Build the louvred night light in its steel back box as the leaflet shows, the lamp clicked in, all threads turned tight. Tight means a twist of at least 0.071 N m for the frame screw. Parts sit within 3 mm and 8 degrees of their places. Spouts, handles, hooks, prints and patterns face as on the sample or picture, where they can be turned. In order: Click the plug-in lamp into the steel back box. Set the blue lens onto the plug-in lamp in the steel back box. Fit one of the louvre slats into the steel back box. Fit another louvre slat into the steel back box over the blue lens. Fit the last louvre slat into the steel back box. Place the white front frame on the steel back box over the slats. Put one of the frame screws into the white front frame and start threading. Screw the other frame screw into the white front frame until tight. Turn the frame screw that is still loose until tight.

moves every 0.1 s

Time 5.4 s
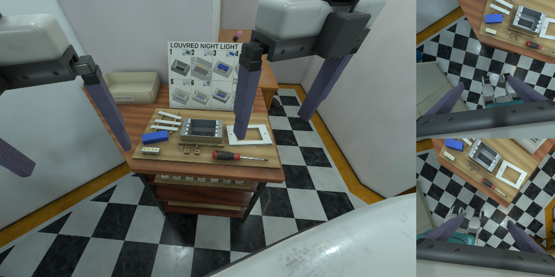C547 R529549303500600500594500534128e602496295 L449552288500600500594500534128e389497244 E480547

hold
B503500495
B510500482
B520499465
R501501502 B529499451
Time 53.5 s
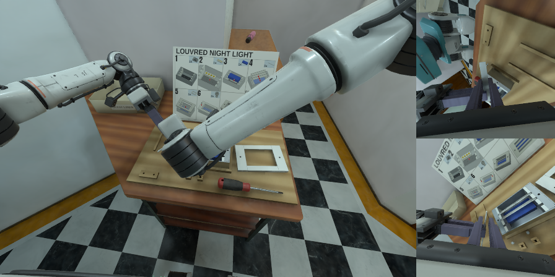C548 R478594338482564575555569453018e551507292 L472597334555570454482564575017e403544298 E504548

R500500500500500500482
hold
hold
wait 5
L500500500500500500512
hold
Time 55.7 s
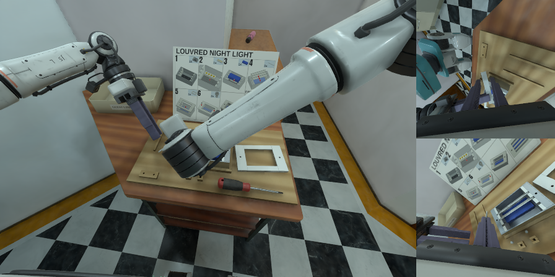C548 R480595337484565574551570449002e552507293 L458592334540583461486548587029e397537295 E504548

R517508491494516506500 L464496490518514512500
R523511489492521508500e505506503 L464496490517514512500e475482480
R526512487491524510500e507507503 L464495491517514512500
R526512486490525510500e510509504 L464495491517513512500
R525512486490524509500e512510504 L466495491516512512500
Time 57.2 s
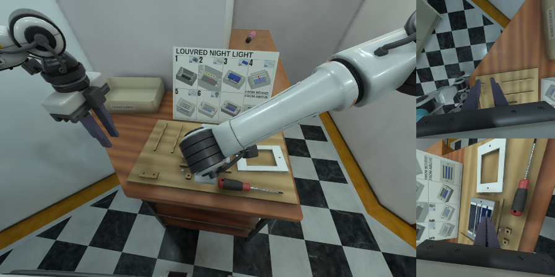C548 R503605326508582557488558419002e563515295 L429588327500600500514500599029e375528274 E504548

R510506503
R506507503
R502507505
R501507506
R501508505
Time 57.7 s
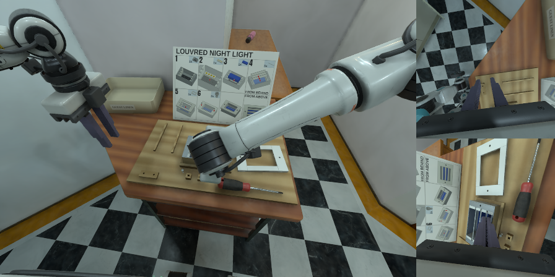C548 R506609329508582557488557419002e566517296 L429588327500600500514500599029e376528274 E504548

R501508505
R501507505
R500504503
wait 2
R500501500
R500501500500500500510
R500501500500500500507
hold
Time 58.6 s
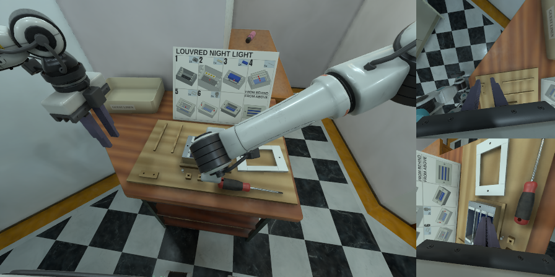C548 R506611330508582557488558419002e565519296 L429588327500600500514500599029e376528274 E504548

hold
hold
hold
hold
hold
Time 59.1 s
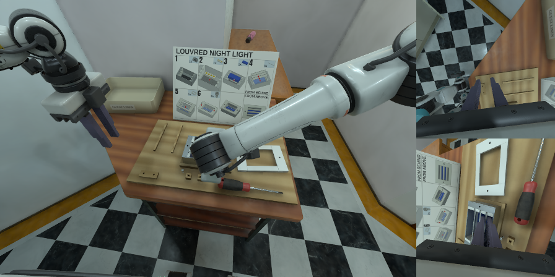C548 R506612330508582557488558419007e565519296 L429588327500600500514500599029e376528274 E504548

R499494496
R499488492
R499486491
R499488493
R499493496
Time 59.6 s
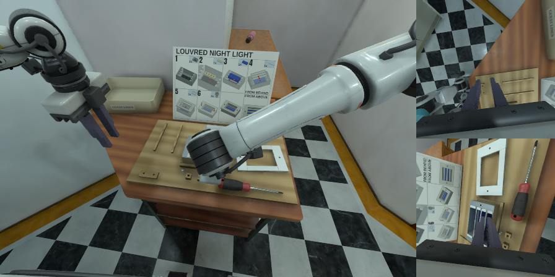C548 R505606327508582557488558419007e566516295 L429588327500600500514500599029e376528274 E504548

hold
R500500500
hold
R501499500499500500540
R507495501496500500540
R516491503492499501540
R532494506485497501540
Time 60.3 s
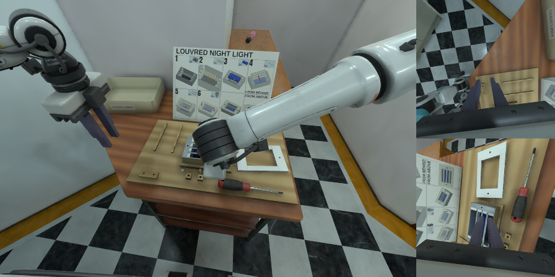C548 R509604327508585552488552416024e572514294 L429588327500600500514500599029e376528274 E504548

R548499509478495502540
R555502510474495502540
R556504509474495502540
R552510509477495502540
R546516508481495502534
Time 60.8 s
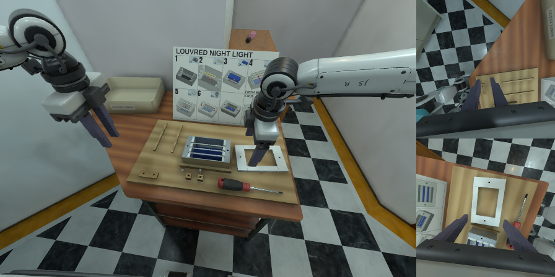C548 R537605332501599511495511401114e598519286 L429588327500600500514500599029e376528274 E504548

R532520505488497500500e507514499
R516520503e501508501
R505512501
R502504501
hold
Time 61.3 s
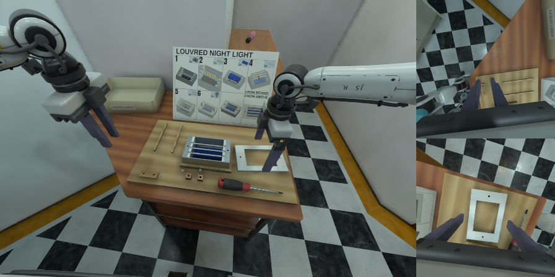C548 R546613334500600500497500400128e600524286 L429588327500600500514500599029e376528274 E504548

hold
R500509500
R500517500
R500519499
R500515500
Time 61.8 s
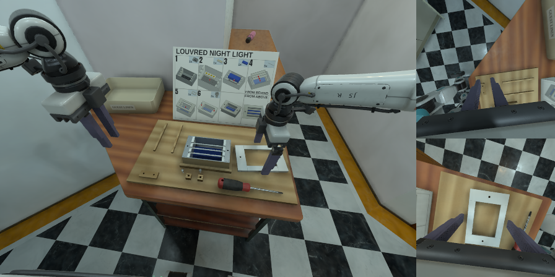C548 R547619333501600500497500400128e599526286 L429588327500600500514500599029e376528274 E504548

R500509500
hold
hold
hold
R500500500500500501480
hold
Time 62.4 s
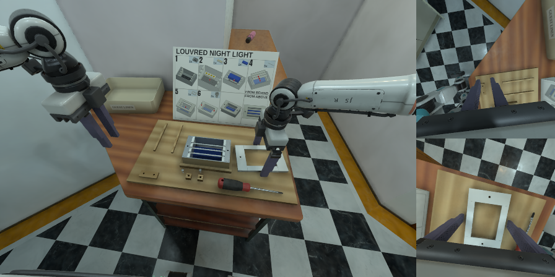C548 R547621334500600500497500400128e599528286 L429588327500600500514500599029e376528274 E504548

hold
hold
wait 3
R500500500500500500495
hold
hold
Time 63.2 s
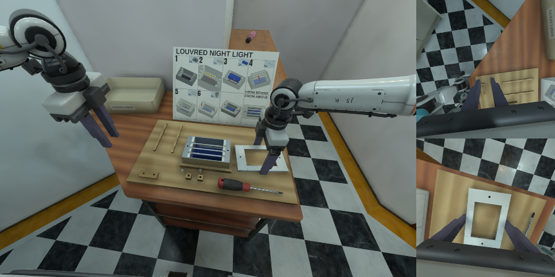C548 R547621333500600500497500400111e599528286 L429588327500600500514500599029e376528274 E504548

R500489500
R498476500
R492462500
R482457500500502500500
R464470501500504499500e474483511
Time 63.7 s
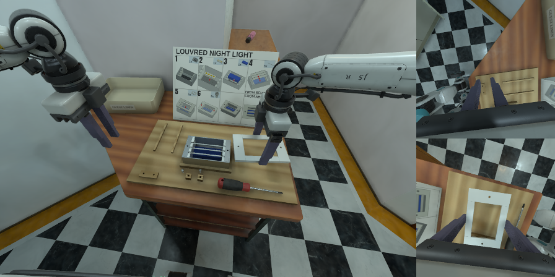C548 R541605334499600501495501400111e598521286 L429588327500600500514500599029e375528274 E504548

R447488502499505499500e458491519
R441498502500506500500e455498519
R444501501500506501500e458502515
R458502501500504501500e466502510
R472501501501502501500
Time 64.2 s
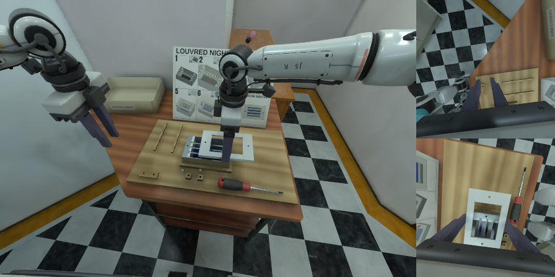C548 R514604334500600499486499401111e576519295 L429587327500600500514500599029e376527274 E504548

R486500501501501501500
hold
R500500500
hold
R499500500
R492501501
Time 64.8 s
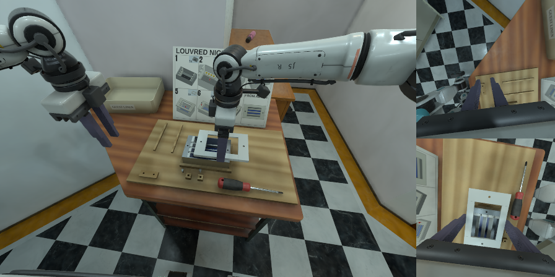C548 R511603335500600500485500401111e573519295 L429587327500600500514500599029e376527274 E504548

R484502502
R477502503
R475503504
R481506503
R488509502
